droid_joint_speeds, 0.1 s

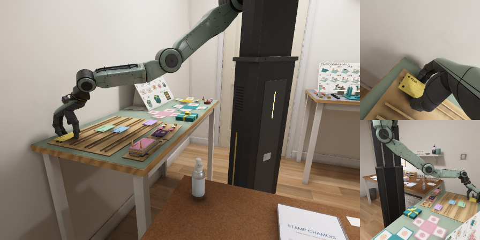R joints -81 46 39 -28 -59 51, 262 738 24, 0 0 -100, 78 63 0, 59, tips 19 17 149, 30 95 150, 8 95 150, -13 48 79. Torso joints 664. Base. Camera -705 721 342, 84 -46 -30, -49 -87 -1

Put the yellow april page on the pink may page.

[0.00, 0.00, 0.00, 0.00, 0.00, 0.00, 0.49, 0.001, 0.009, -0.002, 0.000, 0.000, 0.000, 0.000, 0.000, 0.000, 0.000, 0.000, 0.000, 0.000, 0.000, 0.000, 0.00]
